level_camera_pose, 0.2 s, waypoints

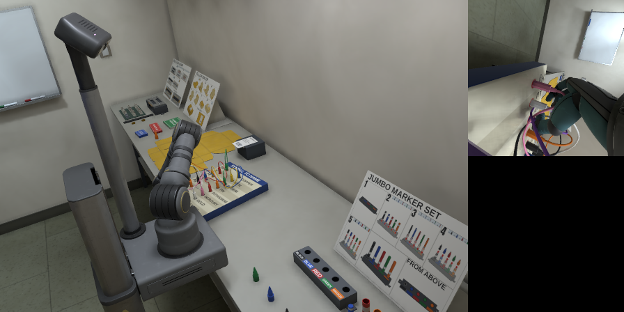R -391 918 1576, 50 64 58, -76 0 64, 15, tips 15 20 91, 14 58 91, 5 37 62. Base. Camera 981, -6 45 89, 99 14 0
R402730644550564558424500564015t500500500i500500500m500500500 B500500500

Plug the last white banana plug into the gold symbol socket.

R401721643549565558424501564016t500499500
